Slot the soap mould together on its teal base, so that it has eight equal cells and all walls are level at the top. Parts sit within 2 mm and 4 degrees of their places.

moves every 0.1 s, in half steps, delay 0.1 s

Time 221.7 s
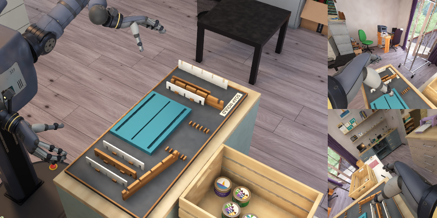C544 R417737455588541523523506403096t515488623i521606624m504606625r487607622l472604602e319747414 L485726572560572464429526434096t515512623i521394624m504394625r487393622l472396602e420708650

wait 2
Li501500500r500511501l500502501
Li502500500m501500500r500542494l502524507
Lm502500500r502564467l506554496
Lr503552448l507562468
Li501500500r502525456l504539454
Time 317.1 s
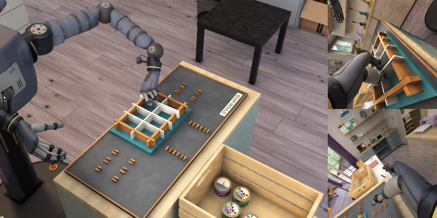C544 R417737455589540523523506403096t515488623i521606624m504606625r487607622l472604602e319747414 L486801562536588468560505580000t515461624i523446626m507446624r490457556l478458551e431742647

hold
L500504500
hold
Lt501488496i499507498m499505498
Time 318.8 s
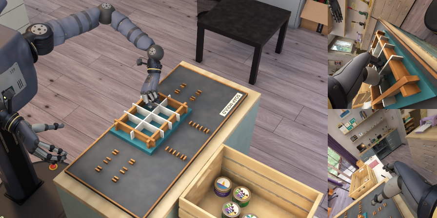C544 R417737455588541523523506403096t515488623i521606624m504606625r487607622l472604602e319747414 L486803562535588468560505580012t515466624i523440625m506440625r490460563l478460557e431742647

Lr500500502
L498490499r500500501l501500501
L498472499
L503448508
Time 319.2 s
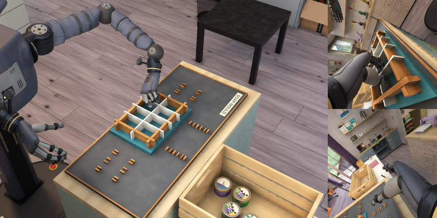C544 R417737455588541523523506403096t515488623i521606624m504606625r487607622l472604602e319747414 L486802561535588468560505580012t515467624i523440625m506440625r490460566l479461559e431742647

L509430524
L520426544t500509500i500491500m500491500
L529434561t500512500i500488500m500488500
L534444575t500510500
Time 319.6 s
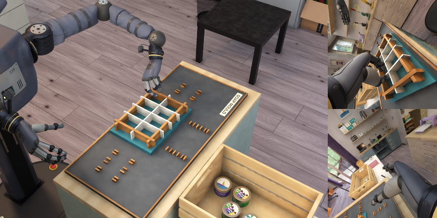C544 R417737455588541523523506403096t515488623i521606624m504606625r487607622l472604602e319747414 L489787568535588468560505580020t515471624i523436625m506435625r490460566l479461560e429740649

L538454581
L539460583
L538464585
Re502500501 L538466585e508488493
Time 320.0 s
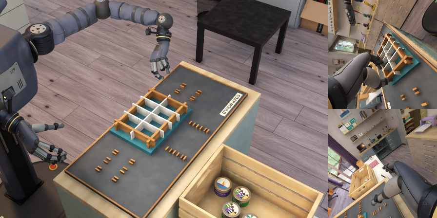C544 R417737455588541523523506403096t515488623i521606624m504606625r487607622l472604602e319747414 L497777586535588467560505580035t515478624i523428625m506428625r490460566l479461560e427738651

L538466585
L539466583
L536470580
L531474567
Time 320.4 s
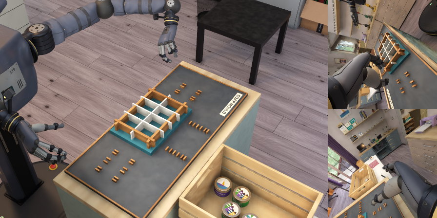C544 R417737455588541523523506403096t515488623i521606624m504606625r487607622l472604602e319747414 L506770605535588467560506580036t515478624i523428625m506428625r490460566l479461560e430736648

L524480548
L514488528
hold
L501500503
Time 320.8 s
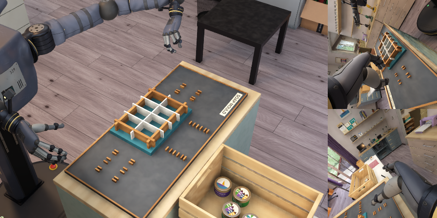C544 R417737455588541523523506403096t515488623i521606624m504606625r487607622l472604602e319747414 L510766614535588467560505580036t515478624i523428625m506428625r490460566l479461560e435735643

hold
hold
L501500498
hold
hold
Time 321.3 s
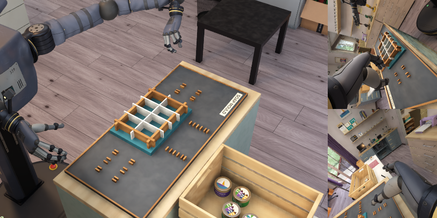C544 R417737455588541523523506403096t515488623i521606624m504606625r487607622l472604602e319747414 L510766614535588468560505580036t515478624i523428625m506428625r490460566l479461560e435735642

hold
hold
hold
hold
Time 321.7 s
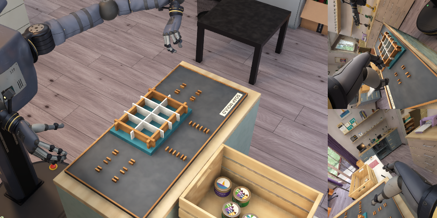C544 R417737455588541523523506403096t515488623i521606624m504606625r487607622l472604602e319747414 L510766614535588468560505580036t515478624i523428625m506428625r490460566l479461560e435735642

hold
hold
hold
hold
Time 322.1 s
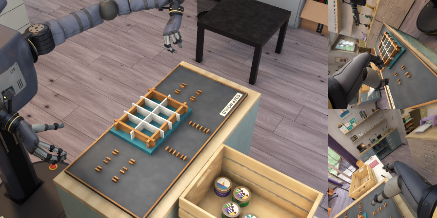C544 R417737455588541523523506403096t515488623i521606624m504606625r487607622l472604602e319747414 L510766614535588468560505580036t515478624i523428625m506428625r490460566l479461560e435735642

done
